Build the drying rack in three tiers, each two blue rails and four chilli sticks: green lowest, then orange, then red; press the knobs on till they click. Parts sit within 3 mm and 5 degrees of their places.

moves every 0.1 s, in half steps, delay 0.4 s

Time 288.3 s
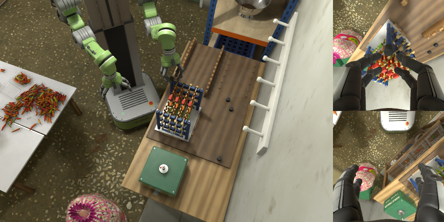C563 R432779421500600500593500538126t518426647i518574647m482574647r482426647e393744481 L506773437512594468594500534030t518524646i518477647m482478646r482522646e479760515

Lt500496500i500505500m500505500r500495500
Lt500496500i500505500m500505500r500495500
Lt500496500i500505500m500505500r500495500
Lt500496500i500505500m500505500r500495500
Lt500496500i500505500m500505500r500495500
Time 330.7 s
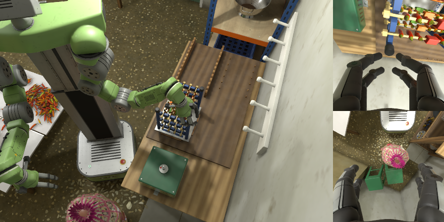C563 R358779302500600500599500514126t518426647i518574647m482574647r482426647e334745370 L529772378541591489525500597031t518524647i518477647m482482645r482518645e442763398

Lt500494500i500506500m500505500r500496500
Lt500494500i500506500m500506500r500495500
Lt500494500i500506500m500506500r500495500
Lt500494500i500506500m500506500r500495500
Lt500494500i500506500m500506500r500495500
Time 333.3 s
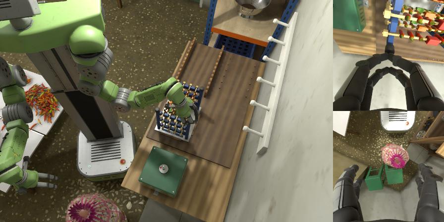C563 R358779302500600500599500514126t518426647i518574647m482574647r482426647e334745370 L529773377540591489525501597000t518504646i518494646m482497646r482507646e443764398

L505486386500526500500
L507496384500526500500i500497500
L509500394500524500500
L505502412498520500500i500499500
L502508444498512498500
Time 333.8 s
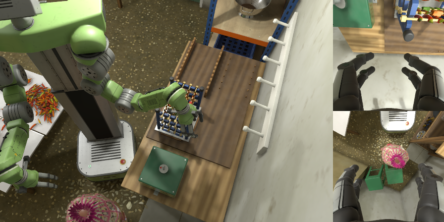C563 R358779303500600500599500514126t518426647i518574647m482574647r482426647e334745370 L530766361539591484538500593067t518542647i518459647m482459647r482542647e448759394

L497516476
L496512494
L496504498
hold
hold
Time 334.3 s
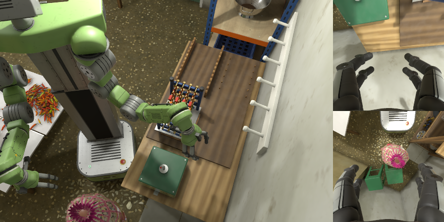C563 R359779302500600500599500514126t518426647i518574647m482574647r482426647e334745370 L532766339536591478553500585069t518543647i518457647m482458647r482543647e456757384

hold
hold
L498502502
hold
hold
hold
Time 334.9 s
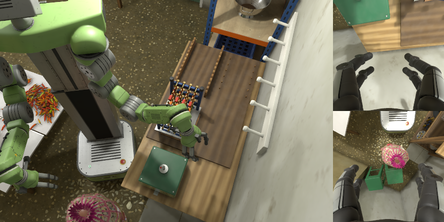C563 R358779302500600500599500514126t518426647i518574647m482574647r482426647e334745370 L532768338536591477553500585069t518543647i518457647m482458647r482543647e455758384

hold
hold
hold
hold
hold
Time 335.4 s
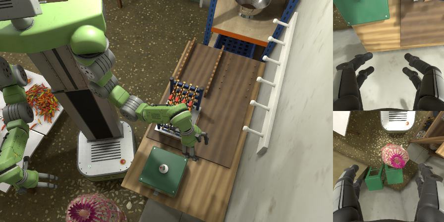C563 R358779302500600500599500514126t518426647i518574647m482574647r482426647e334745370 L532768339536591477553500585069t518543647i518457647m482458647r482543647e455758384

hold
hold
hold
hold
hold
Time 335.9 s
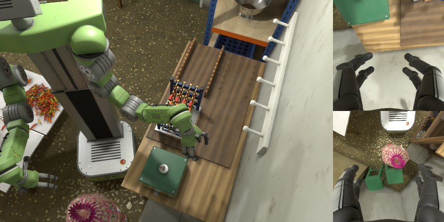C563 R358779302500600500599500514126t518426647i518574647m482574647r482426647e334745370 L532768338536591477553500585069t518543647i518457647m482458647r482543647e455758384

done
